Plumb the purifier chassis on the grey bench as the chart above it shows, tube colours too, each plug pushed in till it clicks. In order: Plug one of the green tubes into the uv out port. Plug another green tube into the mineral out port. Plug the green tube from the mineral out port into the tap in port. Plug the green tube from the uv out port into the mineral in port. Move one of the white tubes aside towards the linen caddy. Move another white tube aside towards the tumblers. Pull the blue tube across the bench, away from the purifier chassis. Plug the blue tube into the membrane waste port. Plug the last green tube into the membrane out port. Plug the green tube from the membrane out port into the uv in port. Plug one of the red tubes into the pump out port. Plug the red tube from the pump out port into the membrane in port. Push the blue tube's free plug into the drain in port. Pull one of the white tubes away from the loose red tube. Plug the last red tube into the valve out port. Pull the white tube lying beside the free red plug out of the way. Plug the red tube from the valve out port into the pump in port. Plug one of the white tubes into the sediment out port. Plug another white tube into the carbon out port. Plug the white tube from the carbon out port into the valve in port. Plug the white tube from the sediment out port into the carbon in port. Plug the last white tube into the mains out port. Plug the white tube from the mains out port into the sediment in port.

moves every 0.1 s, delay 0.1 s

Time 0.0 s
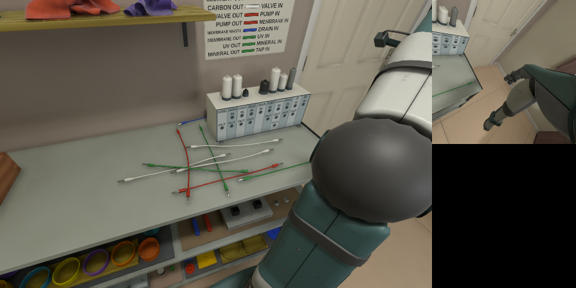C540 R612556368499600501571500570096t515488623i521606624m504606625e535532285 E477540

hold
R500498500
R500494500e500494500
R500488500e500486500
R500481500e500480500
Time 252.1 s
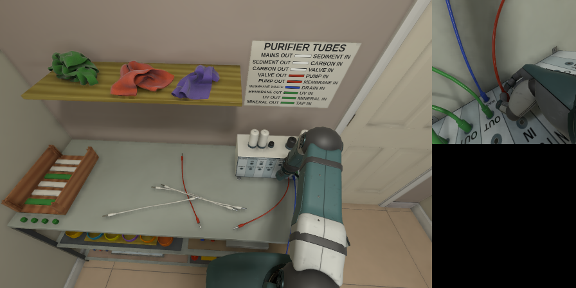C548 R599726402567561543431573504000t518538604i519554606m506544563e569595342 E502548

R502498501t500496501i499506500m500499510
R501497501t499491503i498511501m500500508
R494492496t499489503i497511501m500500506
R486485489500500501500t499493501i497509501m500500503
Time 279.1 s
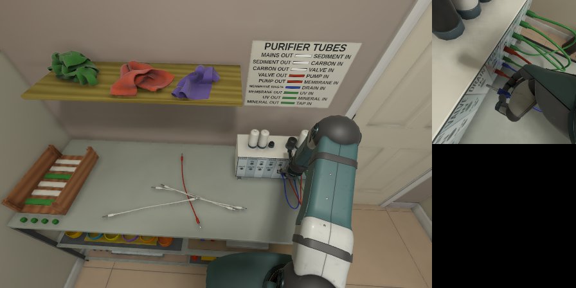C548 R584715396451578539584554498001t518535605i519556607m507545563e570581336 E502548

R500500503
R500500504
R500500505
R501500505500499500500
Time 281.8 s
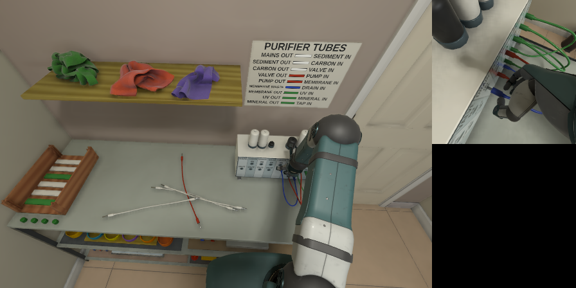C548 R584713398451577541583555495011t517528606i517565608m507544572e570580336 E502548

R498504500t500505498i500496498m499500500
Rt500499500i500500501m500500501
Rt500501499i500497499m500500499
R500499500t500502501i500496501m500500501
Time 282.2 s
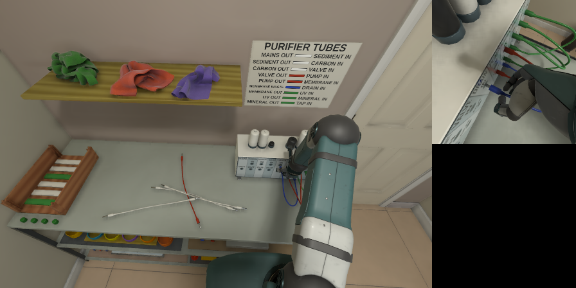C548 R583714397451577541583555495007t517531605i518562607m506544574e570581336 E502548

hold
Rt500504501i500496501
Ri501495500
Rt500503500i501495500
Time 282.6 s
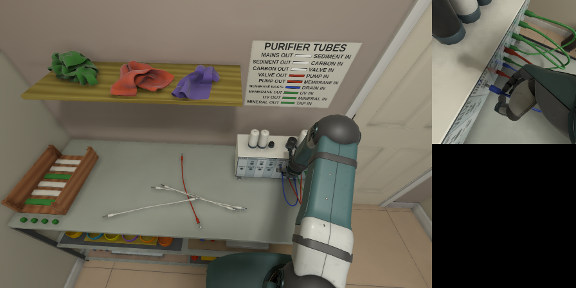C548 R583714397451577541583555495001t518534606i518558608m506544574e570580336 E502548

Rt500503500i501495500
Rt501502498i501496498m500500499
Rt501512493i502487492m500500497
Rt503520486i504480485
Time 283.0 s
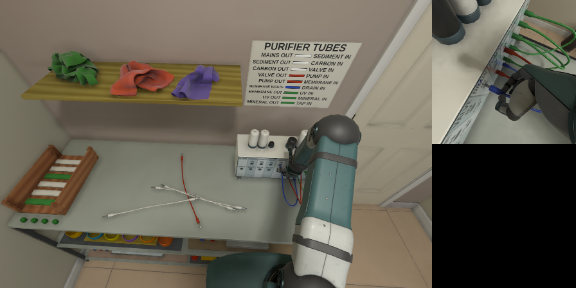C548 R583714397451577541583555495000t518535607i519555608m506544574e570580336 E502548

Rt503522485i504479484m500500497
Rm500500497
Rm500500497
Rt503522486m500500497
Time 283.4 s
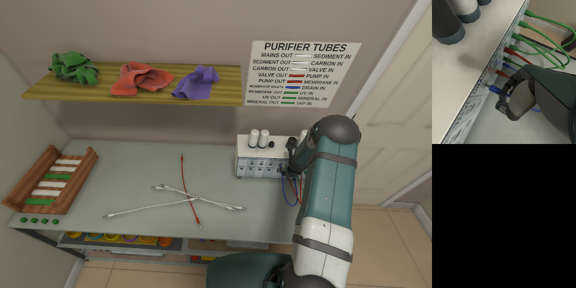C548 R583714397451577541583555495000t518537606i519553607m506544570e570580336 E502548

Rm500500497
hold
R500500502t503522485i505479484m500500497
R500499504
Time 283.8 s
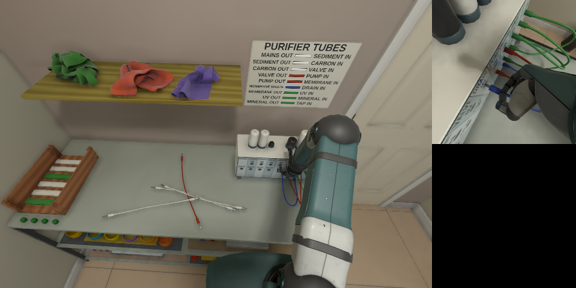C548 R583714397451577541583555495000t518537606i519553608m506544567e570580336 E502548

R500499507m500500497
R501499509
R501499510
R501499512m500501499
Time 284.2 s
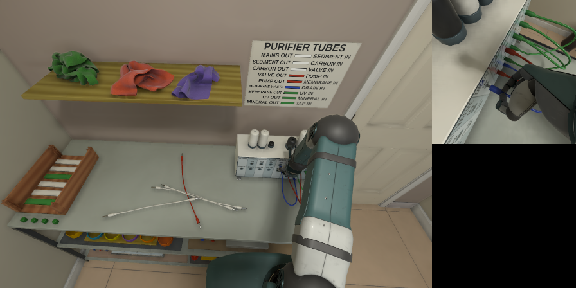C548 R583714399451577541583556494000t518537606i519553608m506544564e570581337 E502548

R501500510
R501499509
R501499508
R501499509
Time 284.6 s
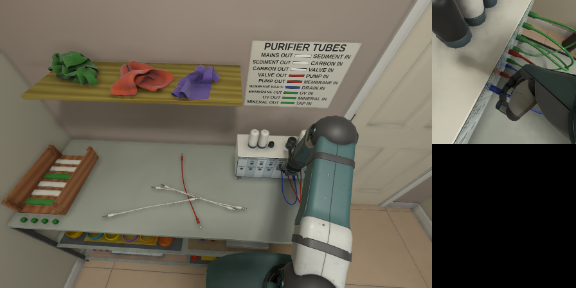C548 R583714401451577541583556495000t518537606i519553608m506545563e569582337 E502548

hold
hold
R501499505t503521486i505479485
R501499501t502515491i503486490m500500502
Rt501502498i501501497m500500504
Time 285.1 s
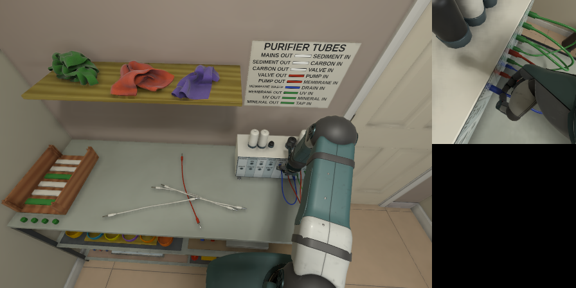C548 R583714401451577541583556495000t518537606i519553608m506545563e569582337 E502548

R501498500t500492502i499511500m500498508
R504490497500501500500t500490502i498513500m500499509
R505482492t500489503i498512501m500499507
R489480488501495498500t500495500i499505501
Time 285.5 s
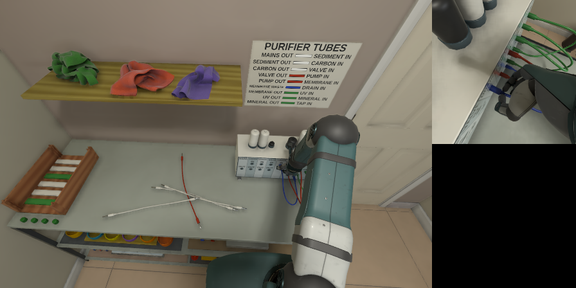C548 R584712400451577542583556494006t518532607i518562607m506543570e570580335 E502548

R469483487503488496500t500499499i500501500
R453493488503483495500i500498500
R446502490503480495500
R443508491503479495500
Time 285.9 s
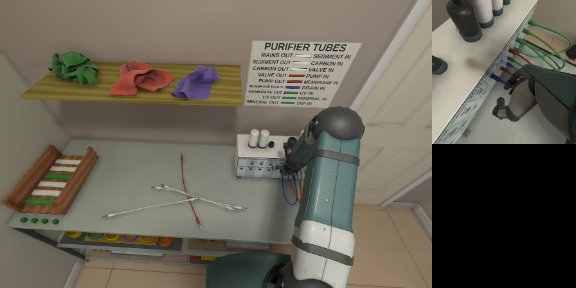C548 R574706395449578537585552508013t518527607i517567608m506543574e564572333 E502548

R442509491504478495500
R442511490504478495500
R442513490504478495500
R442515491504478495500
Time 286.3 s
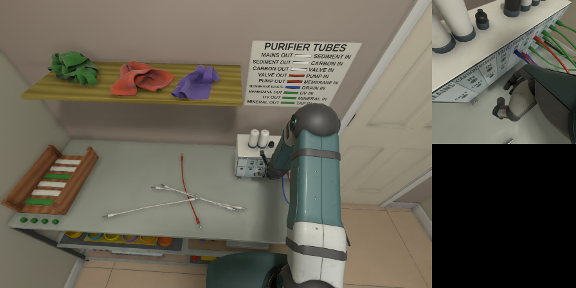C548 R551710390446580525582544537012t518527607i517566608m506543574e553573336 E502548

R443516491505478495500
R443516491505478495500
R443516490505478495500
R442516490505478496500
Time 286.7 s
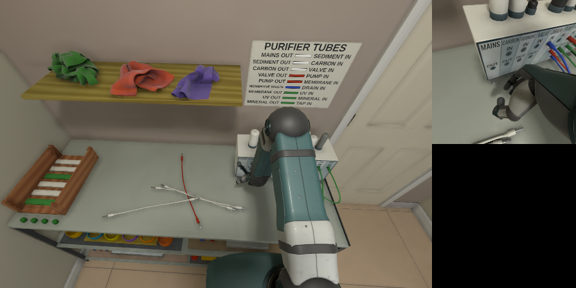C548 R528716386446583512568535564012t518527607i517566608m506543574e539578339 E502548

R442515491506478496500
R442516491506478496500
R443516490506478496500
R443516490507478496500
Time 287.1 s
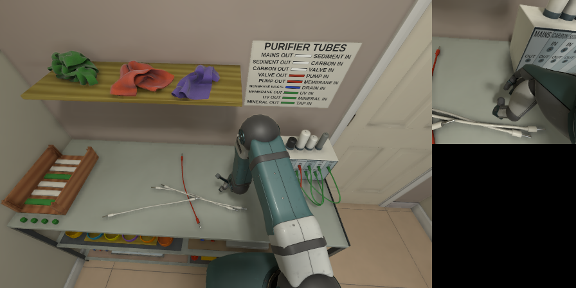C548 R504723382450586502546525585012t518527607i517566608m506543574e524585340 E502548

R443516490507479496500
R443516490507479496500
R442515490507479497500
R442516490507480497500
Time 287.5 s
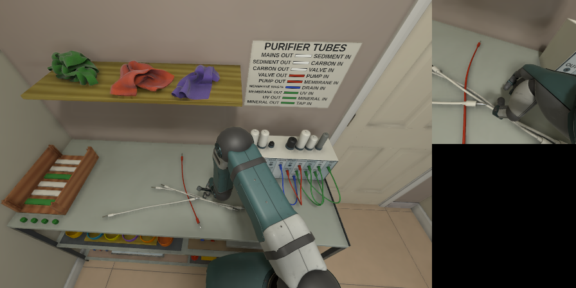C548 R481730377456590495518514597012t518527607i517566608m506543574e509594338 E502548

R443516490507481497500
R448514490507482497500
R455512492507485498500
R466509494505489499500
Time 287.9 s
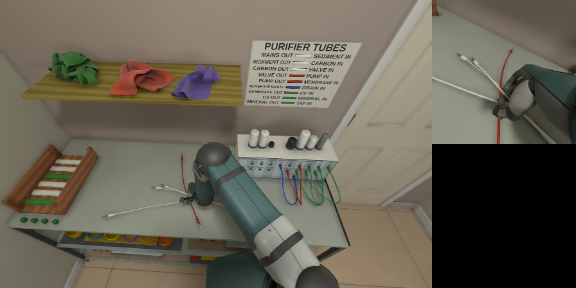C548 R459737373462592493490504599012t518527607i517566608m506543574e496603333 E502548

R477506495503493499500
R487503497502496500500
R494501498
hold
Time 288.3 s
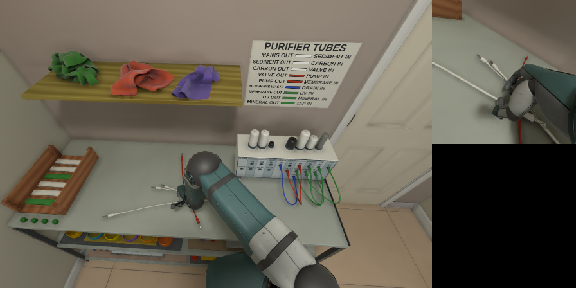C548 R448740372465593494478498598012t518527607i517566608m506543574e491608329 E502548

R500500500500500500500
hold
hold
R500507498
R500514496500499500500
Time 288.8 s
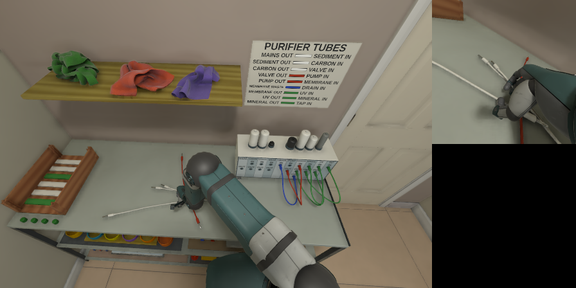C548 R448740371464593494478498597012t518527607i517566608m506543574e490608329 E502548

R500515496
R500512499
R500508500
R500505500
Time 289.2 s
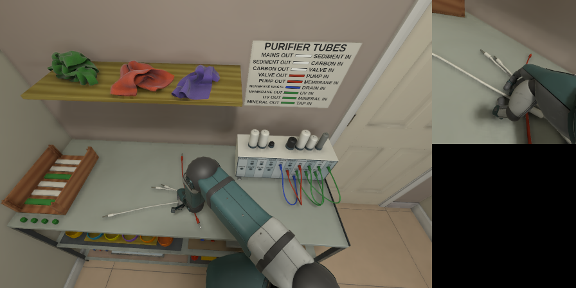C548 R447746370465593493477498597012t518527607i517566608m506543574e490613329 E502548

hold
hold
Rt500504500i501495500
hold
Ri501495500
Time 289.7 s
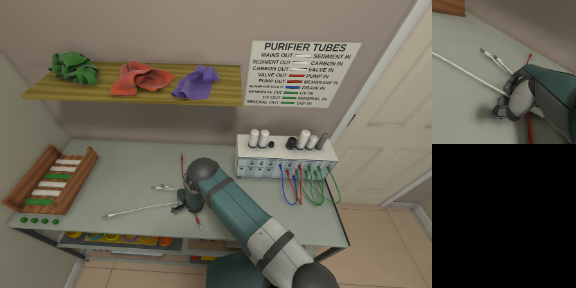C548 R447747370465593493477498597009t518529606i518564608m506543574e490614329 E502548

Rt499503501i500495500
Ri500495500
Rt499502501i500495500
Rt500503500i501495500
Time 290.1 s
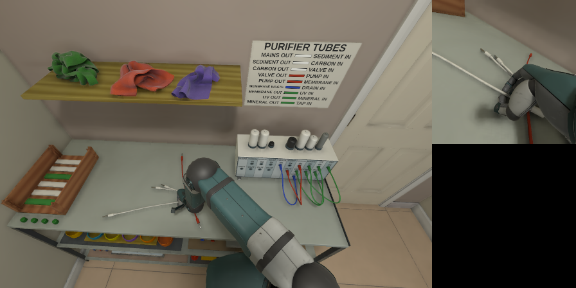C548 R447746370465593493477498597003t518533606i518558608m506543574e490614329 E502548

Rt500503500i501495500
Rt500504500i501495499
Ri500495499
Rt499504500i500495498
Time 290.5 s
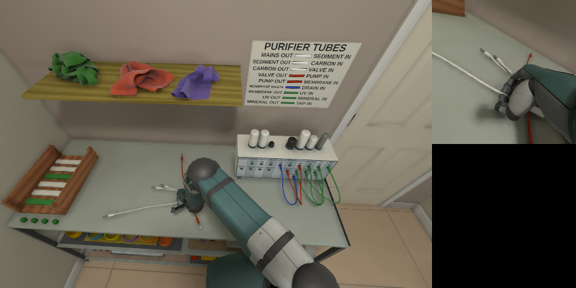C548 R447746370465593493477498597000t518535606i519553608m506543574e490614329 E502548

Rt499500500i500499499
Rt500508495i502491494m500500499
Rt502517490i504484488m500500497
R501501500t503522485i505479483
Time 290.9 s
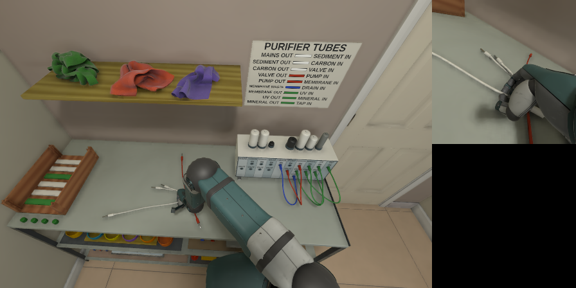C548 R447747370465593494477498597000t518536606i519552608m507543573e490614329 E502548

Rm500500497
Ri505480484m500500497
Rm500500497
Rm500500497
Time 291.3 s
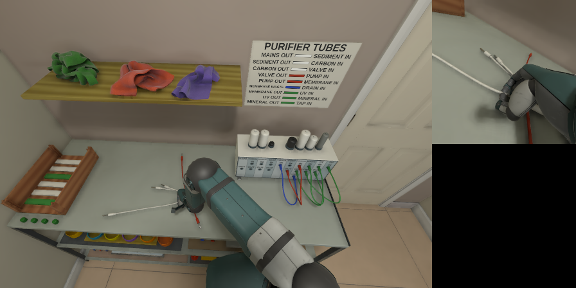C548 R448747370465593494477498597000t518537605i519552607m507543569e490614329 E502548

Rm500500497
Rm500500497
Rm500500497
hold
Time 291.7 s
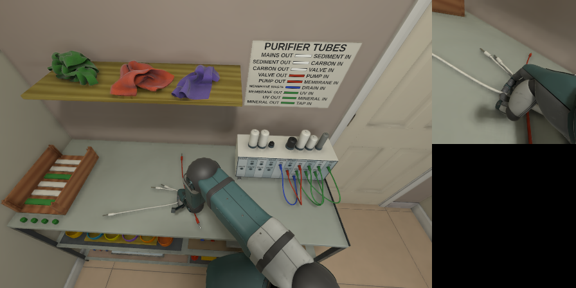C548 R448747370465593494477498597000t518537605i519552607m507543566e490614329 E502548

R500499500m500501498
R498493500
R494486499499500500500t502520488i504481486
R482485498496499499500t502516491i504484489m500501498
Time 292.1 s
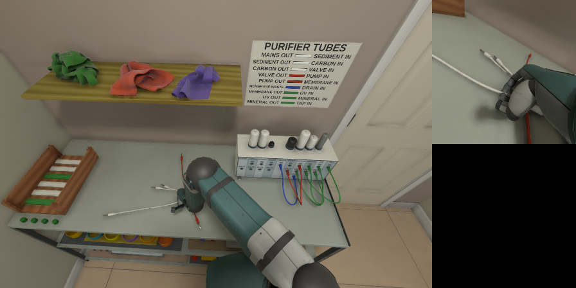C548 R447745370465593493477498597000t518537605i519552607m507544563e490613329 E502548

R471488498494499499500t501512493i503487492
R466496498493499498500t500510495i502489494
R469504498493499498500
R480511498t501511495
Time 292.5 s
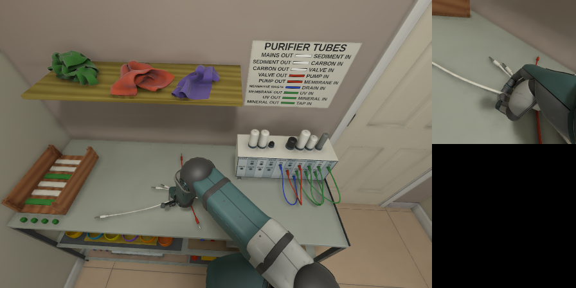C548 R436742369467593485476507597000t518537606i519552608m507545562e486610326 E502548

R491513499498500500500t501513493i503487491m500500501
R498509499t501511494i502489492
hold
hold
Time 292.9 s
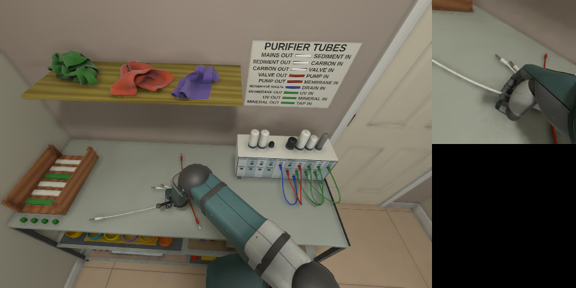C548 R432746369467593482476510596000t518537606i519552608m507545562e484615324 E502548

Ri502489493
R500500500
Rt500506497i501496496m500499503
Rt499495500i499508499m500498507
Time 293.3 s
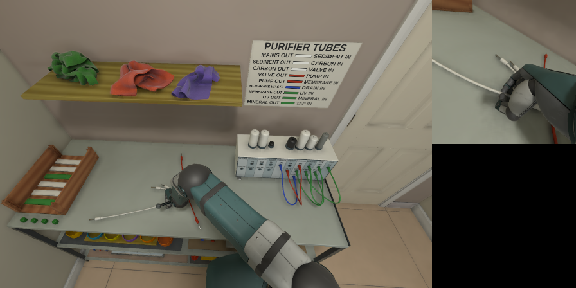C548 R432746369467593482476510596000t518537606i519552608m507545563e484615324 E502548

Rt499489501i498517500m500499507
Rt499487501i497518500m500500506
Rt499490502i498512500m499500506
Rt499496500i499504500
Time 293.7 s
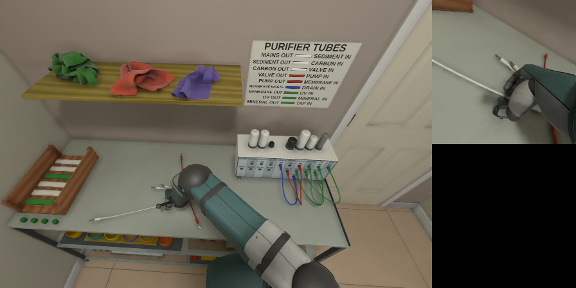C548 R432746369467593482476510596015t517526607i517568608m507544571e484615324 E502548

hold
Rt500500499
hold
hold
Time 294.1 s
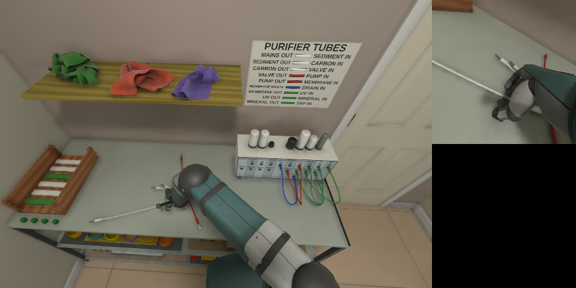C548 R432746369467593482476510596018t517524606i517570608m506543574e484615324 E502548

hold
hold
hold
hold
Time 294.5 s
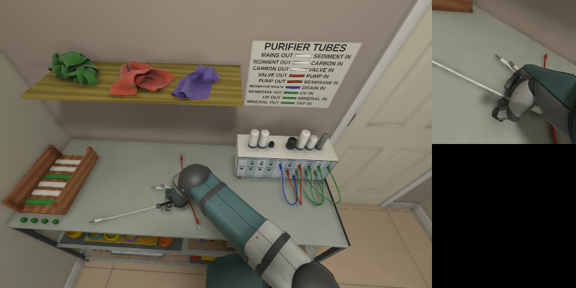C548 R432746369467593482476510596018t517524606i517570608m506543574e484615325 E502548

R502491499
R507483497500502501500
R522484491501507506500
R537492484501512510500
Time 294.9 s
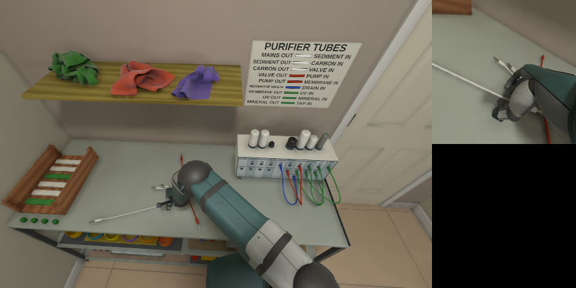C548 R434741368465592483477509597018t517524606i517570608m506543574e485611325 E502548

R547496479501514512500
R551497478501515513500
R551497477501516514500
R550498478501516514500
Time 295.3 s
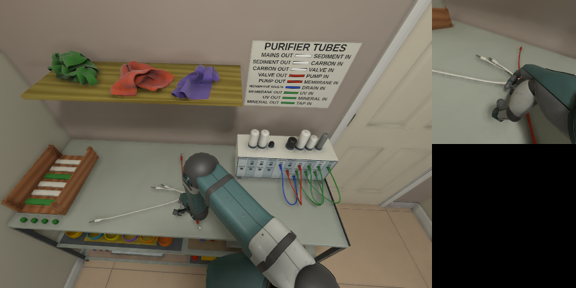C548 R453739360447585494496505600018t517524606i517570608m506543574e489607328 E502548

R545499480501514513500
R539499483501512511500
R529499487501509508500
R520500491501506506500
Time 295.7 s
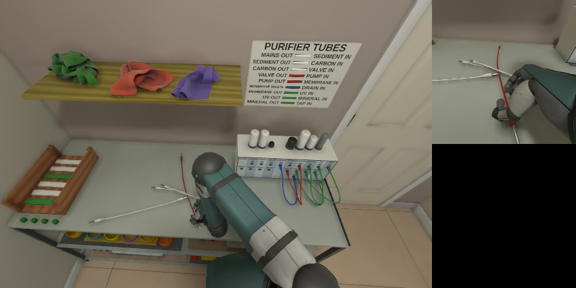C548 R470738353434575506515505599018t517524606i517570608m506543574e494612332 E502548

R511500496501504503500
R505501498
R502500499500501501500
R500500500
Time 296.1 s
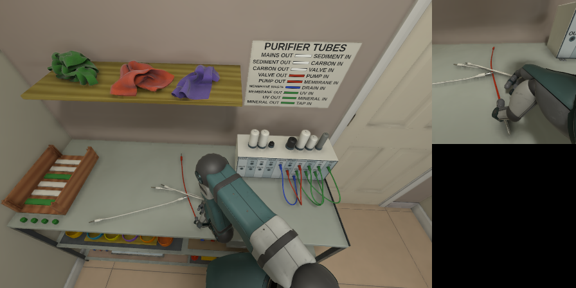C548 R474738351431572510519505598018t517524606i517570608m506543574e496615334 E502548

R500500500500500500500
hold
R499501501
R495506503501499500500
R492512504502498500500
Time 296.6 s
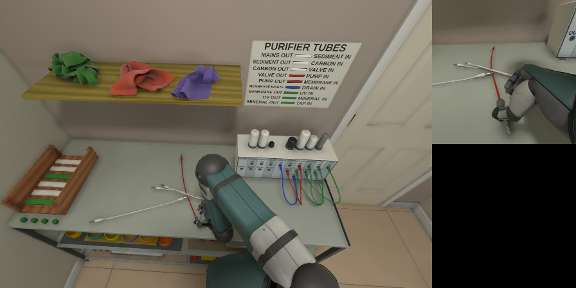C548 R473738351431572510519505598018t517524606i517570608m506543574e496615334 E502548

R491515504502497499500
R492515504502498499500
R495512503
R499509501501499500500t501505500i501495500
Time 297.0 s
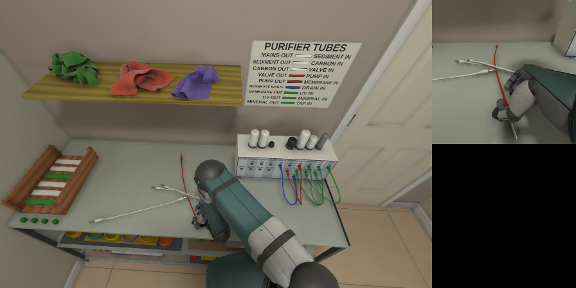C548 R470744353431572510516502599018t517524606i517570608m506543574e495621333 E502548

R500506500502499500500
R501504500503498499500i501495500
R501502500503499499500t500502500i500495500
Ri500495500
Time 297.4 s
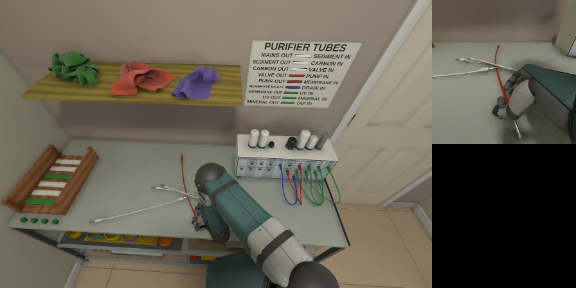C548 R470746353431572511514498599011t518528606i518566608m506543574e495624332 E502548

R500502500t499502500i500495500
Rt499503500i500495500
Rt499504500i500495500
Rt499504500i501495500
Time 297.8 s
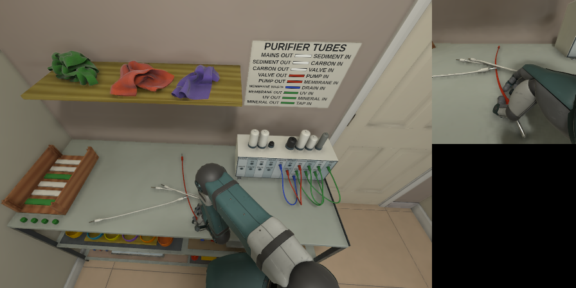C548 R469746353431572511514498599006t519530606i518561608m506543574e495625332 E502548

Ri501495500
Rt499503500i501495500
Rt499503500i500494499
Ri500494499
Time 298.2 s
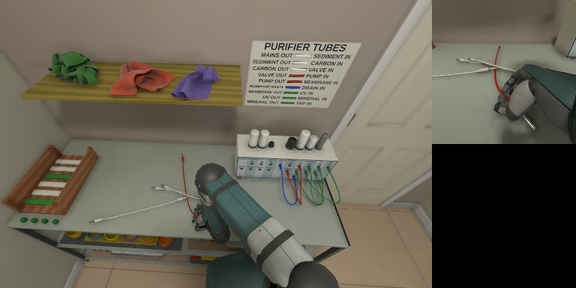C548 R470746353431572511514498599001t519533606i519557609m506543574e495625332 E502548

Rt499498500i500494499
R501502498i501494499
R508500493499501500500t500503499i501496498
R518498487499502500500t500513495i502490493m500500498
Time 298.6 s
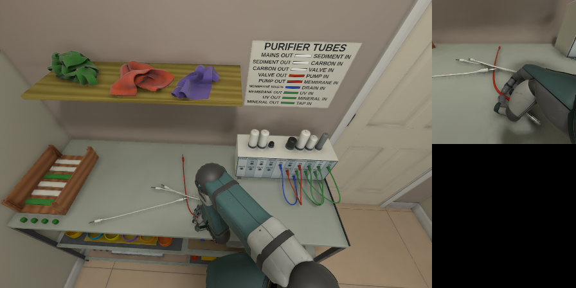C548 R470746353431572511514498599001t518532606i519553609m506543574e495625332 E502548

R530497482500504500500t502521488i504483486m500500497
R538497477500505499500t502519489i503483487
R542498476500506498500t502514493i502487491m501500497
R543499477500507498500t502515492i503485490m501500497
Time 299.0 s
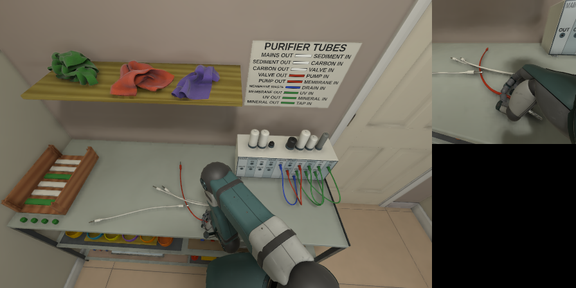C548 R483745345433573515520498598000t517537605i519552608m506543571e499626334 E502548

R544500479499507497500t503518490i504483487m500500497
R545500482499508495500t503520488i504481485m500500497
R546500485498509494500i505481485m500500497
R547500488498509493500m500500497
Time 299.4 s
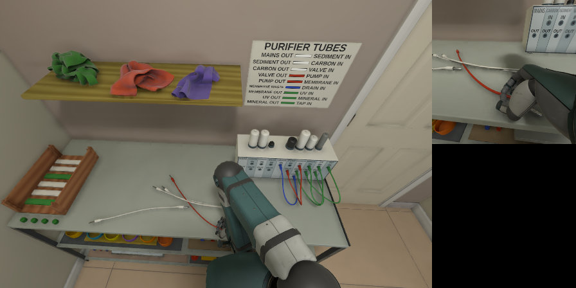C548 R502745337439576521530498595000t517537606i519552608m507544568e509631339 E502548

R547500492497510492500t503520487m500500497
R548500494496510491500t504521487i505480484m500500497
R548500495496510490500t503520488i504481485m500501498
R547501496495510490500t503516491i504484488m500501498
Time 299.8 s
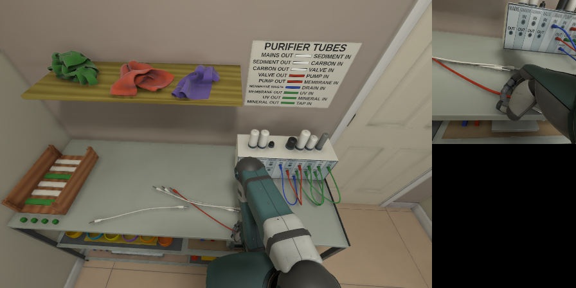C548 R522745334452584525543498590000t517537606i519552609m507544564e526632344 E502548

R546501498494509490500t502512493i503487491m500501498
R543501499494507490500t502514492i503485489
R535502499495505491500t503516490i504483487
R526502499496503493500t503519489i504482486
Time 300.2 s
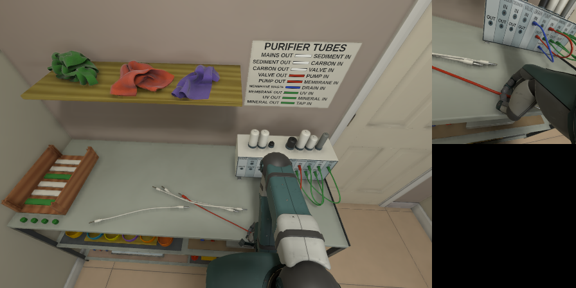C548 R540746332467592523553498585000t517537606i519552609m507545562e547628346 E502548

R515501500497501496500m500500501
R507500500t502514492i503485489m500501500
R503501500t502511494i503488492
R502501500i502488492
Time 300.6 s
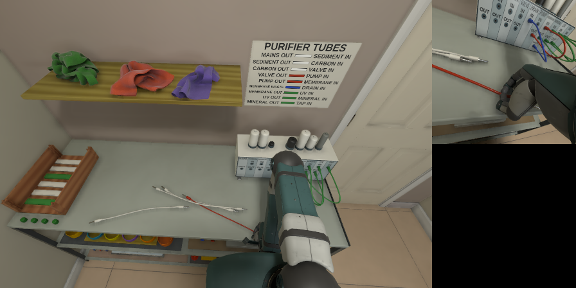C548 R546746332472594520555498584000t517537606i519552609m507546562e556626346 E502548

R501500500500500500500t502512493i503487491m500499500
Rt502514492i503485489m500499501
Ri503486490
Rt502511494i503488492
